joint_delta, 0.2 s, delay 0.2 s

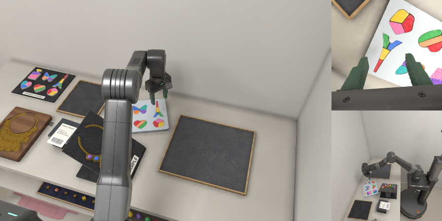R joints -12 61 46 0 73 138, 742 81 119, 0 0 -100, -81 59 -1, 58. Torso joints 509. Base. Camera -178 -249 1084, 65 21 -73, 29 -96 -2

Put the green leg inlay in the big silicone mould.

R478447411501645380552 B500500500
